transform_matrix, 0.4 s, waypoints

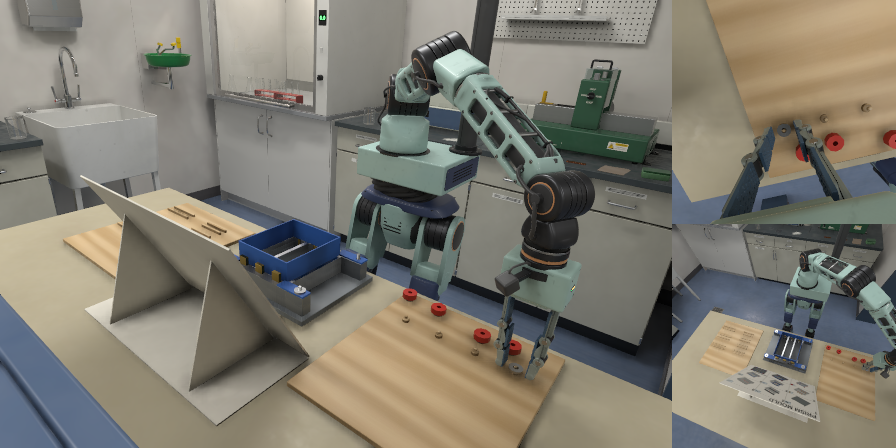R 455 500 40, 0 0 -100, -1 -100 0, 36. Base. Camera 1103 628 521, -72 -57 -40, -63 77 3
matrix: 1.000 -0.009 0.004 0.455 -0.009 -1.000 0.000 0.500 0.004 0.000 -1.000 0.040; gripper: 0.036
base: 0.000 0.000 0.000

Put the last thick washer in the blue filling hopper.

matrix: 1.000 -0.009 0.005 0.455 -0.009 -1.000 0.001 0.501 0.005 -0.001 -1.000 0.039; gripper: 0.000
